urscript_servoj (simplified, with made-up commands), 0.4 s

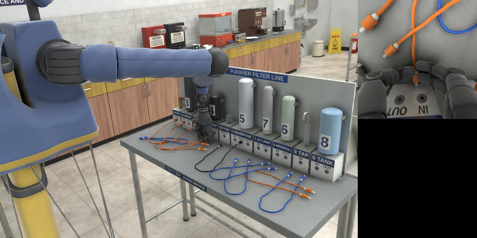R joints 83 18 -110 80 -65 -4 66, 824 -29 6, 2 2 -100, 5 100 2, 2, tips 0 -16 158, 15 5 160, -15 12 159. Torso joints 857. Camera -225 -1323 788, 52 77 -36, 81 -59 -8
servoj([1.4557, 0.3087, -1.9257, 1.4015, -1.1418, -0.0649, 1.1500])
rq_move(252)
set_thumb([0.000, -0.016, 0.158])
set_index([0.015, 0.005, 0.160])
set_middle([-0.015, 0.012, 0.159])
set_torso([0.857])

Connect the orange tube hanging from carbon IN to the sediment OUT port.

servoj([1.5082, 0.3787, -1.9313, 1.6650, -1.0687, -0.3635, 1.2965])
rq_move(255)
set_thumb([0.000, -0.012, 0.157])
set_index([0.015, 0.002, 0.159])
set_middle([-0.015, 0.009, 0.158])
set_torso([0.859])
